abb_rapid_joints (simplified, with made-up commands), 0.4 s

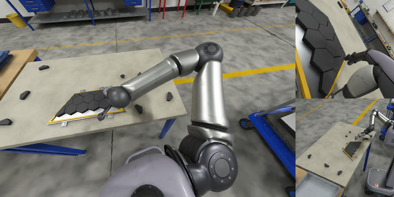R joints 113 33 74 132 -125 -69 91, 418 49 51, 15 5 -99, 93 33 16, 81, tips 12 -10 103, 20 89 104, 5 89 105, -8 33 56. Torso joints 675. Base. Head -21 58. Camera 115 -26 473, 50 -19 -85, -36 -93 0
MoveAbsJ [113.4,32.9,73.9,132.4,-125.4,-69.4,91.2], v10, fine, tool0;
g_MoveTo 80.6;
Set_thumb [12.5,-10.5,103.2];
Set_index [19.9,89.2,104.3];
Set_middle [4.8,88.8,105.0];
Set_ring [-8.0,33.3,55.6];
Set_torso [674.8];
Set_base [0.0,0.0,0.0];
Set_head [-20.8,57.9];

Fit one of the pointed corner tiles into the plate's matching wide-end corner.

MoveAbsJ [113.0,40.8,72.2,120.4,-112.2,-51.2,58.0], v150, fine, tool0;
g_MoveTo 56.0;
Set_thumb [12.6,7.5,104.5];
Set_index [19.9,74.0,105.6];
Set_middle [4.8,73.8,105.0];
Set_ring [-8.0,33.3,55.7];
Set_head [-20.7,57.8];
